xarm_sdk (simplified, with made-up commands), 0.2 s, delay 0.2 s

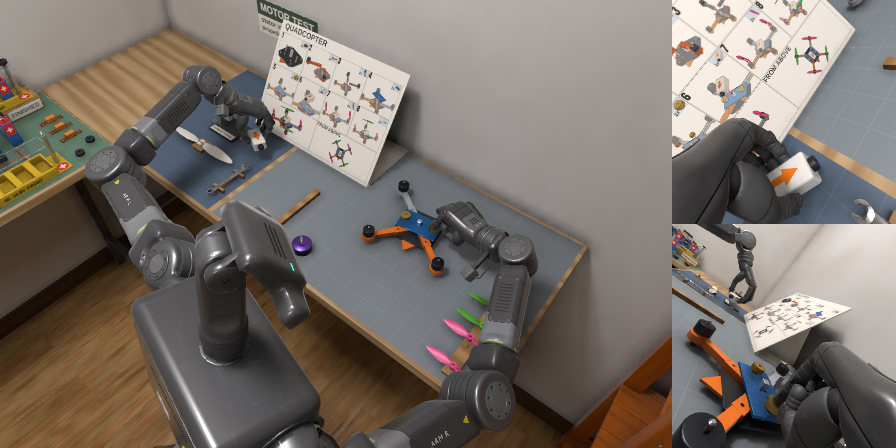R 609 129 46, 0 61 -79, -1 79 61, 0, tips 21 44 80, 17 51 125, 6 43 74, -10 40 66, -22 39 60. L 411 633 63, 0 0 -100, -98 21 0, 30, tips 14 -24 124, 21 -69 125, 4 -69 125, -12 -68 122, -28 -65 109. Base. Camera -11 -362 935, 37 54 -76, 82 -57 0
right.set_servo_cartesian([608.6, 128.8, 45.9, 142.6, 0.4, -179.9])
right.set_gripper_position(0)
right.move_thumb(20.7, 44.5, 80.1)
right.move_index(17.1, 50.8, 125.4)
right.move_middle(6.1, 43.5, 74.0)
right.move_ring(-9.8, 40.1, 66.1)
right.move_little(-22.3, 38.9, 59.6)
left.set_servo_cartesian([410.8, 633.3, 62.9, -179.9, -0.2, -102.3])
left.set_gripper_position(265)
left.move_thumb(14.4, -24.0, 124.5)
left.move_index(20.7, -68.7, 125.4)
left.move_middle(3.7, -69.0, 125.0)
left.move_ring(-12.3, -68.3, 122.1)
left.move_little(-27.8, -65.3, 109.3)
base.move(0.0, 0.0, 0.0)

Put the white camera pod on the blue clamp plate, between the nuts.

right.set_servo_cartesian([607.1, 130.7, 31.0, 143.6, 0.0, -179.7])
right.move_thumb(20.6, 44.6, 80.2)
right.move_index(16.9, 49.2, 124.0)
right.move_middle(5.7, 43.9, 74.0)
right.move_ring(-9.8, 40.0, 66.5)
right.move_little(-22.1, 38.3, 59.9)
left.set_servo_cartesian([411.8, 633.7, 66.4, -180.0, -0.2, -102.3])
left.set_gripper_position(132)
left.move_thumb(14.5, -35.4, 122.5)
left.move_index(20.6, -62.6, 124.3)
left.move_middle(3.7, -66.0, 124.0)
left.move_ring(-12.3, -66.3, 121.1)
left.move_little(-27.8, -65.2, 109.3)
base.move(0.0, -0.1, 0.0)
